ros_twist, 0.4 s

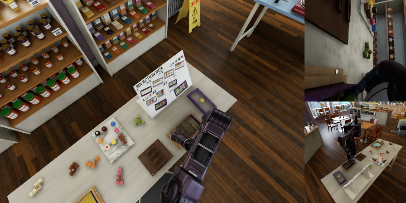R 175 -452 45, 23 -58 -79, 95 32 4, 13, tips 13 22 104, 12 58 105, 5 38 53, -8 35 48, -18 34 44. Base. Camera 152 -210 1008, 26 -35 -90, -88 -48 -6

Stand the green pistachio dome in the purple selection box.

twist: {linear: {x: 0.000, y: 0.000, z: 0.000}, angular: {x: 0.00, y: 0.00, z: 0.00}}
gripper: {position: 0.017}
thumb: {thumb_x: -0.001, thumb_y: -0.032, thumb_z: 0.007}
index: {index_x: -0.004, index_y: 0.030, index_z: 0.006}
middle: {middle_x: 0.000, middle_y: 0.000, middle_z: 0.000}
ring: {ring_x: 0.000, ring_y: 0.000, ring_z: 0.000}
little: {little_x: 0.000, little_y: 0.000, little_z: 0.000}
cmd_vel: {linear: {x: 0.000, y: 0.000}, angular: {z: 0.000}}
